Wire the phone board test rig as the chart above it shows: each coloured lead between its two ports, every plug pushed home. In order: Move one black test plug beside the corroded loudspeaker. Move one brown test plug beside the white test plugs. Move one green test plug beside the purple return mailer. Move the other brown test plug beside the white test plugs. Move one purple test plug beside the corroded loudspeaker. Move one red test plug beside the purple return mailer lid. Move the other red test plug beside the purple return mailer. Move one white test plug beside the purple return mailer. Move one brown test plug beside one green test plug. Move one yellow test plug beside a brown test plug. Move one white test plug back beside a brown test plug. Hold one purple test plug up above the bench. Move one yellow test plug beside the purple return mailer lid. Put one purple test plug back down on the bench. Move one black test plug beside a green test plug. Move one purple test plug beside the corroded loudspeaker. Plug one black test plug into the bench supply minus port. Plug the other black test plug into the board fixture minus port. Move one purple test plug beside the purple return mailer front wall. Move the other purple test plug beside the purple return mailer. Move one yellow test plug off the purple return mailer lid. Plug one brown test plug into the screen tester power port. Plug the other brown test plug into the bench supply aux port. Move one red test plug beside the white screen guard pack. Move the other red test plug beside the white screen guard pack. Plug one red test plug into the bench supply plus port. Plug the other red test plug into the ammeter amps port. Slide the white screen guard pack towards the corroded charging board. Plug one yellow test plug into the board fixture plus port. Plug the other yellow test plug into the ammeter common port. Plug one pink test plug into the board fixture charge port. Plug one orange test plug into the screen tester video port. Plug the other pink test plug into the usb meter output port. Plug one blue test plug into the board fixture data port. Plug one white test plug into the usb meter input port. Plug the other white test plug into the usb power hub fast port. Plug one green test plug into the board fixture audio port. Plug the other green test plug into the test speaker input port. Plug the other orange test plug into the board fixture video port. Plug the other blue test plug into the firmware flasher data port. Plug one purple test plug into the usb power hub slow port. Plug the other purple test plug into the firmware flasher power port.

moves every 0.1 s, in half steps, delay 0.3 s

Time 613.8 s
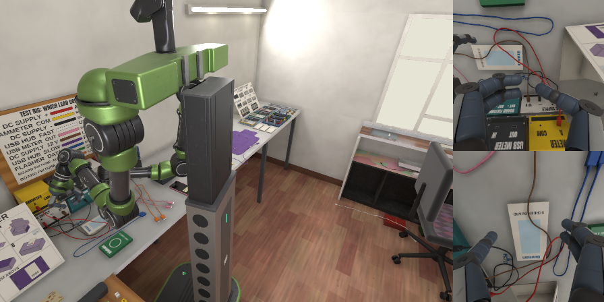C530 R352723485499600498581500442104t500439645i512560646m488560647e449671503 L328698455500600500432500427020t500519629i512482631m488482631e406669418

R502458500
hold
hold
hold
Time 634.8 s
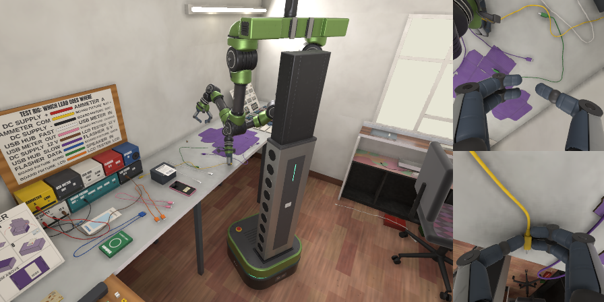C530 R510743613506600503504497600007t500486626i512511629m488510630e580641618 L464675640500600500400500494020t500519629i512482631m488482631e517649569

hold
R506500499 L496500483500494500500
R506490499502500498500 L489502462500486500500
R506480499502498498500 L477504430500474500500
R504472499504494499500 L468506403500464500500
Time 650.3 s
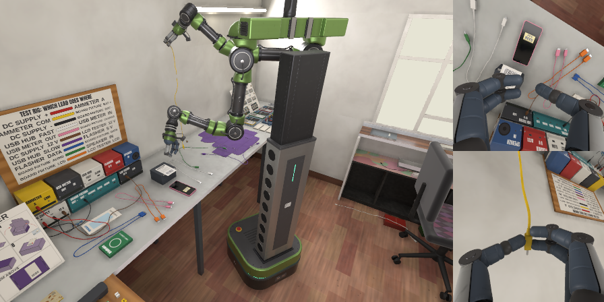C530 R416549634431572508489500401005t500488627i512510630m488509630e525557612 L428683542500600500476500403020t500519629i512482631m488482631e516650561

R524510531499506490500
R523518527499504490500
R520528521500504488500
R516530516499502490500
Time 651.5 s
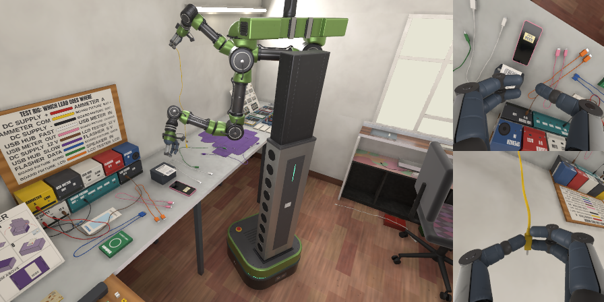C530 R421555644441580510484500401005t500488627i512510630m488509630e525557617 L428683542500600500476500403020t500519629i512482631m488482631e516650561

R506498497
hold
hold
hold
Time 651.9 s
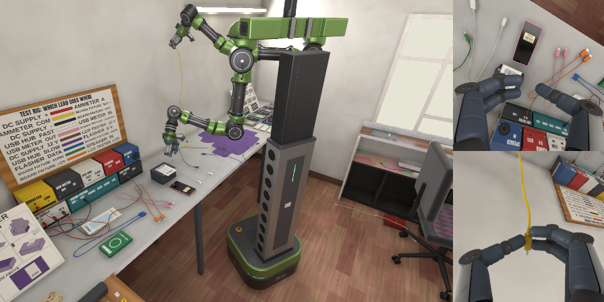C530 R421555644441580510484500401005t500488627i512510630m488509630e525557617 L428683542500600500476500403020t500519629i512482631m488482631e516650561

hold
R506500499
R510510503498500498500
R513524506499502496500
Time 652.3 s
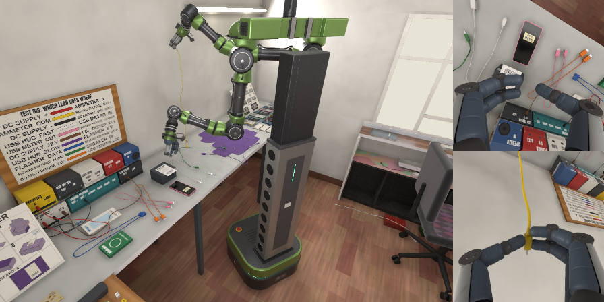C530 R422555644441580510484500401005t500488627i512510630m488509630e525558617 L428683542500600500476500403020t500519629i512482631m488482631e516650561

R521534511499502494500
R528538514499502494500
R542536518499504494500
R554532521
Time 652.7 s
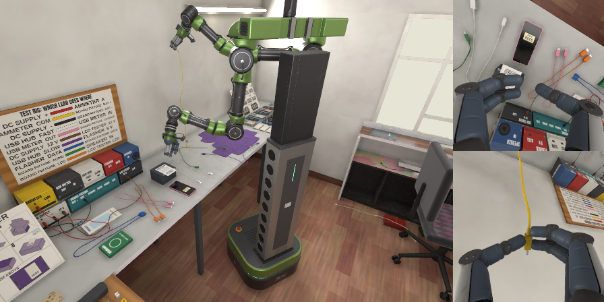C530 R422557645442581510483500401005t500488627i512510630m488509630e525559617 L428683542500600500476500403020t500519629i512482631m488482631e516650561

R564528522500506498500
R567526525500506500500
R571528527500508500500
R573530530500508502500
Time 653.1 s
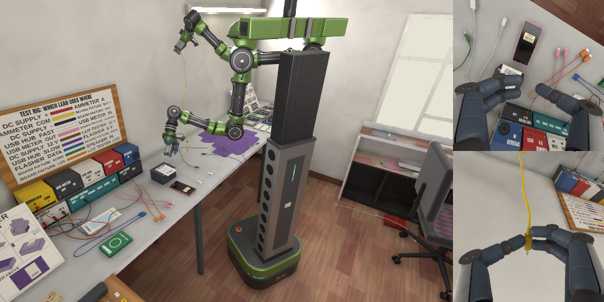C530 R428563648444582510481500402005t500488627i512510630m488509630e526567619 L428683542500600500476500403020t500519629i512482631m488482631e516650561

R579534530501508504500
R584538533503508508500
R592542536505510511500
R598546539504512515500
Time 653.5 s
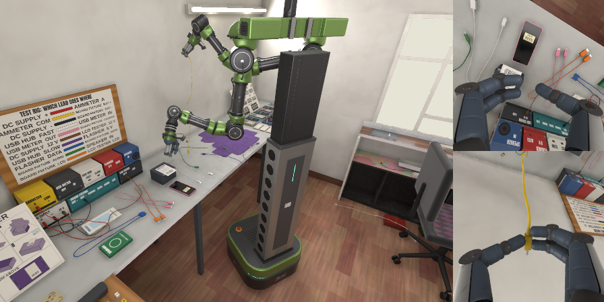C530 R439568652444582513477500403005t500488627i512510630m488509630e528580621 L428683542500600500476500403020t500519629i512482631m488482631e516650561

R602548539506512517500
R604552540506512519500
R606554542506514519500
R606558542506514519500
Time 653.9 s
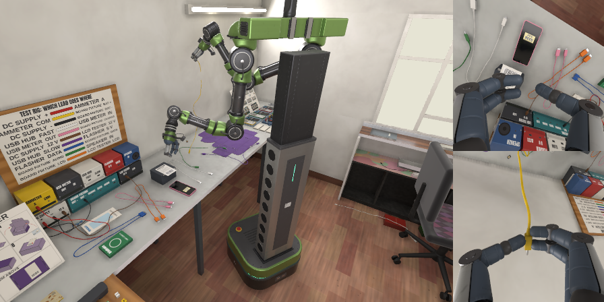C530 R451574658440578517473500404005t500488627i512510630m488509630e535597624 L428683542500600500476500403020t500519629i512482631m488482631e516650561

R605564544506514515500
R603570544505514511500
R601580543503516504500
R597588545500516498500
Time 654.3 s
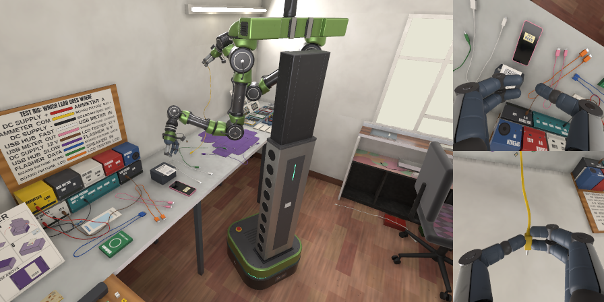C530 R470584666433570525465500406005t500488627i512510630m488509630e547615626 L428683542500600500476500403020t500519629i512482631m488482631e516650561

R593598544497516492500
R589604546494516487500
R587610545490518483500
R585614545488518480500
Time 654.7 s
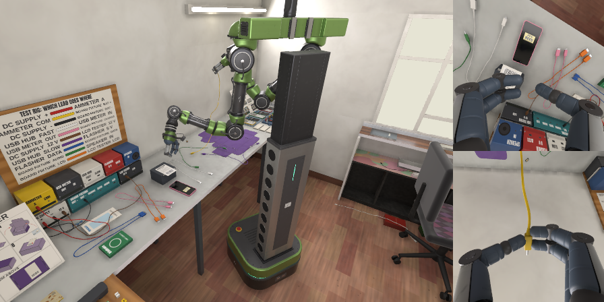C530 R485597673433568531458500409005t500488627i512510630m488509630e561629627 L428683542500600500476500403020t500519629i512482631m488482631e516650561

R585618545487518478500
R583618547487518476500
R581618547485518476500
R578618548483520476500
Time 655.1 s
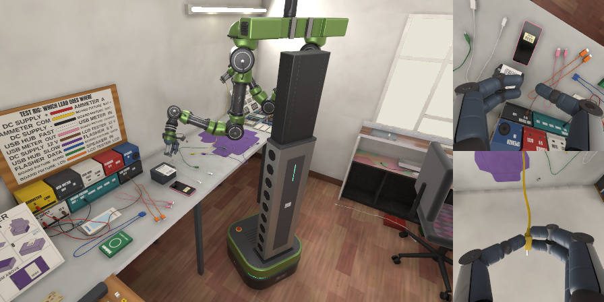C530 R499616681443575533449500414005t500488627i512510630m488509630e575637627 L428683542500600500476500403020t500519629i512482631m488482631e516650561

R576620548481520475500
R574622548479522473500
R574622550479522473500
R574622550477524473500
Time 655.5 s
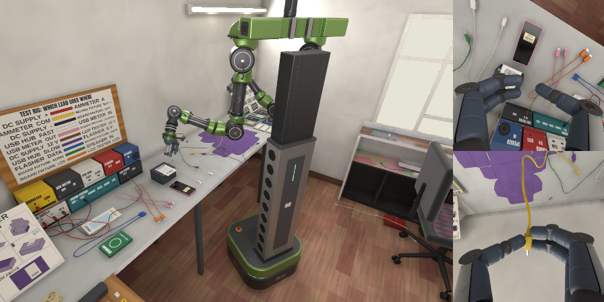C530 R512635689457585532441500420005t500488627i512510630m488509630e585642628 L428683542500600500476500403020t500519629i512482631m488482631e515650561

R572622552475524473500
R572622550475524475500
R570618549475522477500
R567612547477522479500
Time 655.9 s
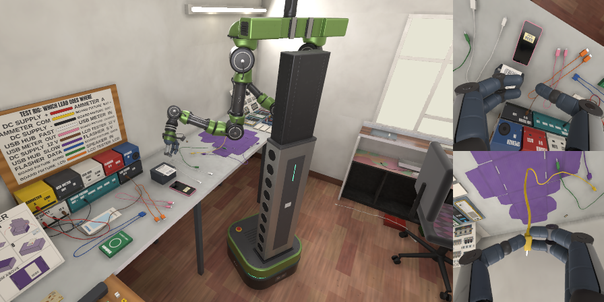C530 R524656697474593525431500428005t500488627i512510630m488509630e591644629 L428683542500600500476500403020t500519629i512482631m488482631e515650561

R555592539480518483500
R543568528484514486500
R526540515
hold
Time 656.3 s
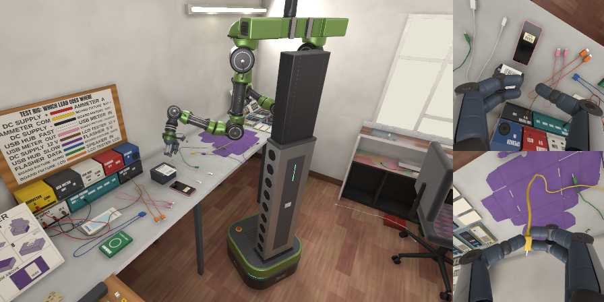C530 R535675705489598513422500437005t500488627i512510630m488509630e592643633 L428683542500600500476500403020t500519629i512482631m488482631e515650561

hold
hold
hold
hold
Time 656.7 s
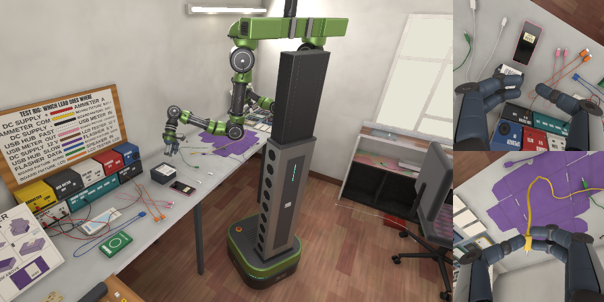C530 R539682708494600508419500441005t500488627i512510630m488509630e592643636 L428683542500600500476500403020t500519629i512482631m488482631e515650561

hold
R502500500
hold
hold
R502498500
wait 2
R502494498 L504494501
R502484498e500484502 L504482499e498484500
R502472498e500472502 L504472499e498472500
R502468500e500466502 L502468498e498466500
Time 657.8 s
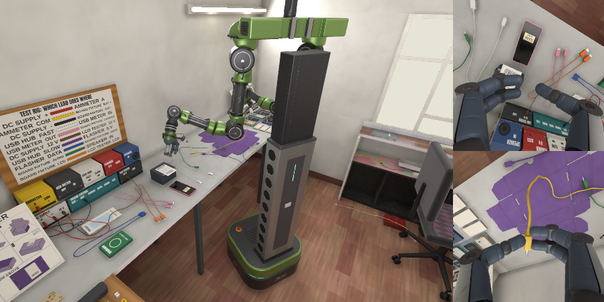C530 R539682708494599508419500441005t500488627i512510630m488509630e591642636 L428683542500600500476500403020t500519629i512482631m488482631e515650561

R502478498 L502478498e498476500
hold
hold
hold
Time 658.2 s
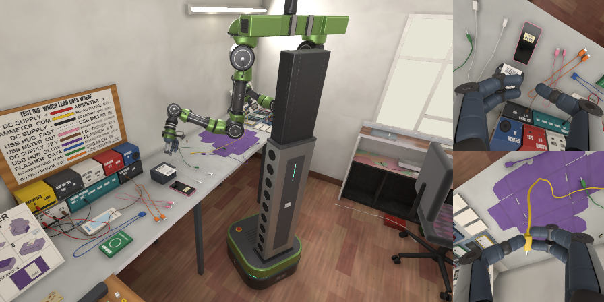C530 R539679708494599508419500441005t500488627i512510630m488509630e591639636 L428679542500600500476500403020t500519629i512482631m488482631e515646561

hold
B501500500
B508503500
B521507501
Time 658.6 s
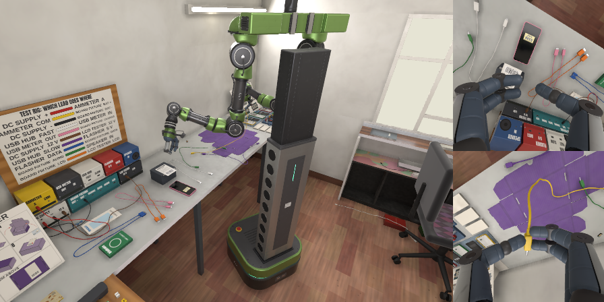C530 R539678708494599508419500441005t500488627i512510630m488509630e591638636 L428678542500600500476500403020t500519629i512482631m488482631e515645561

B533512502
B539514502
B537513501
R498502504 B528510501
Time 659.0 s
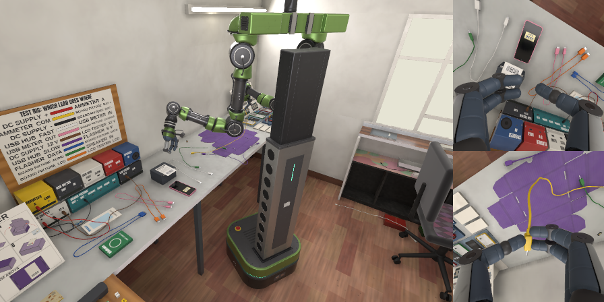C530 R537677709494599509419500441005t500488627i512510630m488509630e588638639 L426677543499600501476501403020t500519629i512482631m488482631e513645564

L507496495500500500500 B514505501
hold
hold
hold
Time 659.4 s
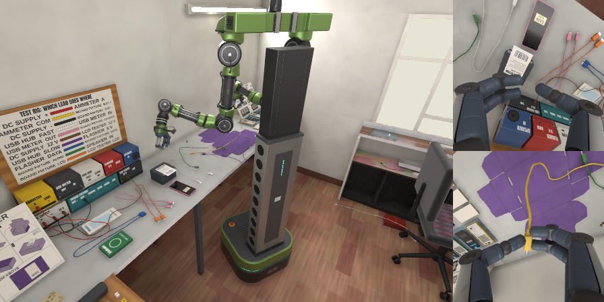C530 R522679723495600508420501440005t500488627i512510630m488509630e577638650 L412679556500600500477500403020t500519629i512482631m488482631e501645574

hold
L491504511
hold
hold
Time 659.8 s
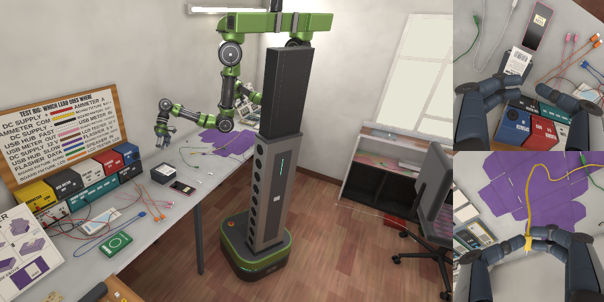C530 R524677720494599509420500440005t500488627i512510630m488509630e577638650 L414677554500600500477500403020t500519629i512482631m488482631e501645575

hold
hold
hold
hold
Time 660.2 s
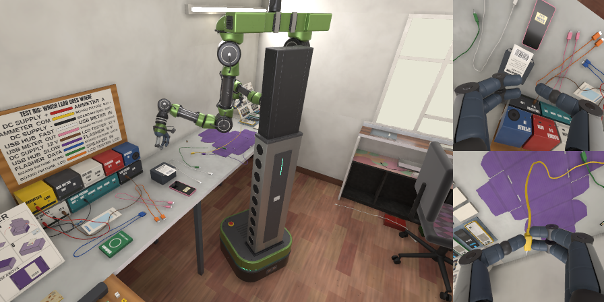C530 R522678722495600508420500440005t500488627i512510630m488509630e576638650 L412678556500600500477500403020t500519629i512482631m488482631e500645575

hold
L504508519498492502500t500501500i500499500m500499500
L512518536498486502500
L522534563500482502500
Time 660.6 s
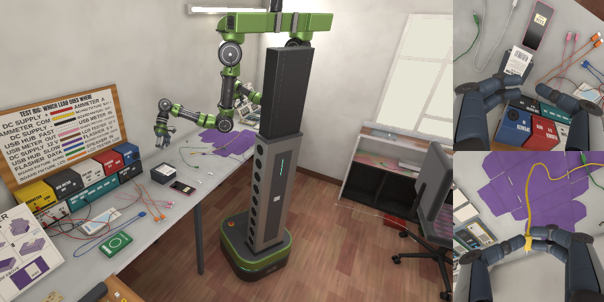C530 R524678721494599508420500440005t500488627i512510630m488509630e576638650 L414678554500600500477500403020t500519629i512482631m488482631e501645575

R506498497 L529548588502482500500
L532560609504482501500
L535568621504480499500
L536572630506478501500
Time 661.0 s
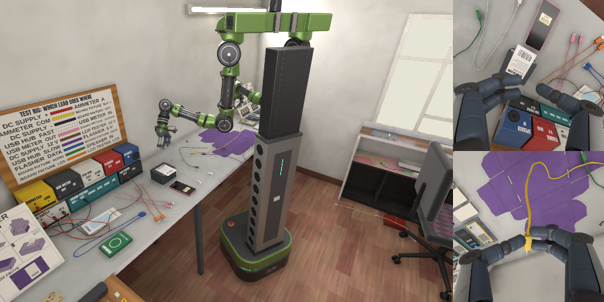C530 R523678722494600508420500440005t500488627i512510630m488509630e576638650 L414680560499600499482499402021t500520629i512482631m488481631e502645575

L537574632506478501500
L539574634508476503500
L537574634507476505500
L535576636507476505500
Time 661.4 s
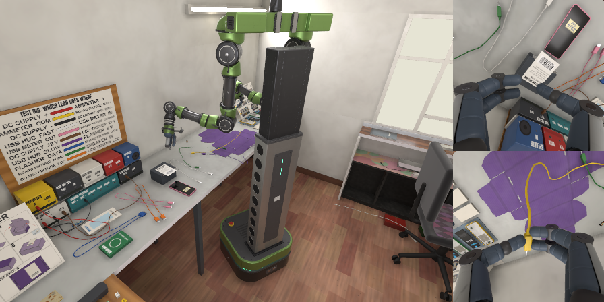C530 R524678721494599508420500440005t500488627i512510630m488509630e576638650 L419691578499600500493500400021t500520629i512481631m488481631e504645575

L533576637507476505500
L530576641508474503500
L530576643508472503500
L536574640506472499500
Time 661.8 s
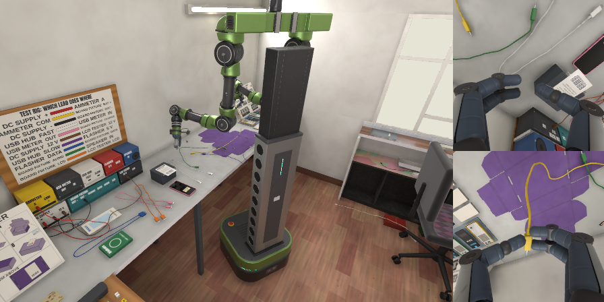C530 R523678722494599508420500440005t500488627i512510630m488509630e576638650 L425703600496600503506503400021t500520629i512481631m488481631e503645577

L541572632502472496500
L543566620501472494500
L539560606499476496500
L530554582499480496500
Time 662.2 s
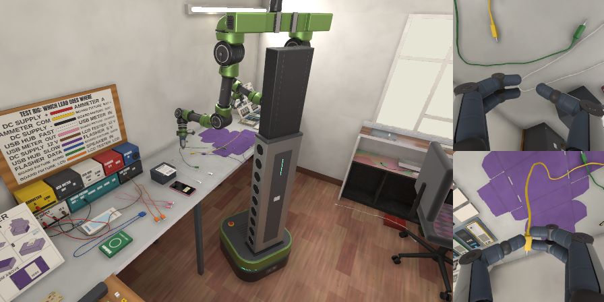C530 R523678722494599508420500440005t500488627i512510630m488509630e576638650 L429716623494600505521506402021t500520629i512481631m488481631e495644584

L521546559500486498500
L512532532500492498500
hold
hold
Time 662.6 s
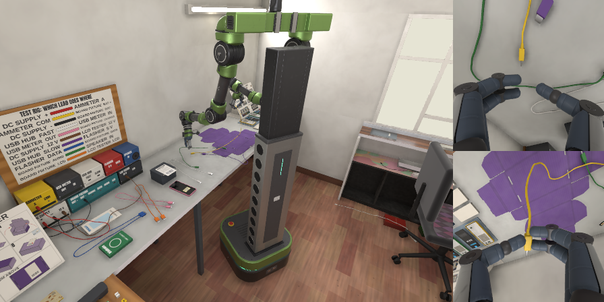C530 R523678722494599508420500440005t500488627i512510630m488509630e576638650 L435727641495600503534504406021t500520629i512481631m488481631e487641596

hold
hold
hold
hold
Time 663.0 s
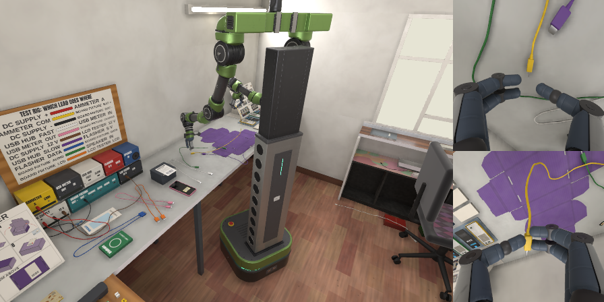C530 R523678722494599508420500440005t500488627i512510630m488509630e577638650 L437731645496600502538504408021t500520629i512481631m488481631e484639600

hold
hold
L500498500
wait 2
L500498498
hold
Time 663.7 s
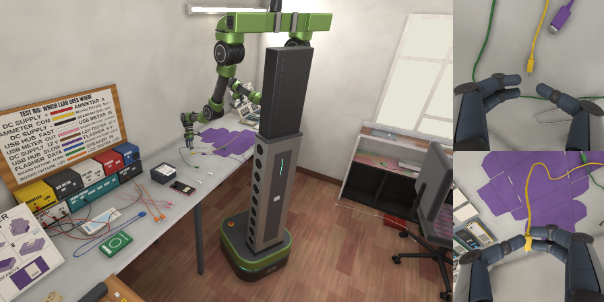C530 R523678722494599508420500440005t500488627i512510630m488509630e577638650 L437731645496600502538504407021t500520629i512481631m488481631e484639600

hold
L512512504500502500500
L523526507500506500500
L533542510500508500500
L533550510
L525550507500504500500
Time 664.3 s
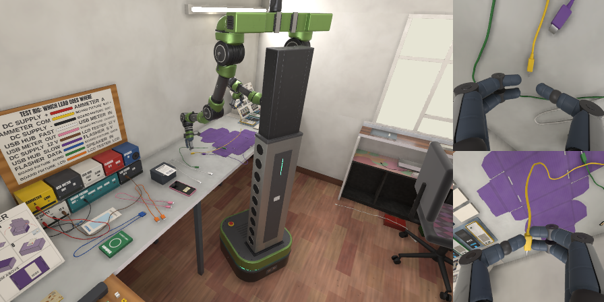C530 R523678722494599508420500440005t500488627i512510630m488509630e577638650 L437732645496600502538504407021t500520629i512481631m488481631e484639601

L514544504
L506536501
L502528498
hold
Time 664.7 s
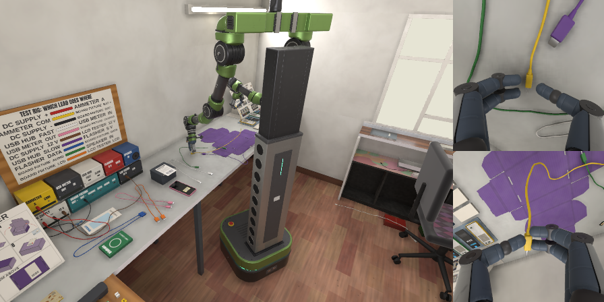C530 R524678722494599508420500440005t500488627i512510630m488509630e577638650 L441738647496600502534503406021t500520629i512481631m488481631e483638604

L502514498t500501502
hold
Lt500503503m500501500
Lt500500501i500502499m500502499
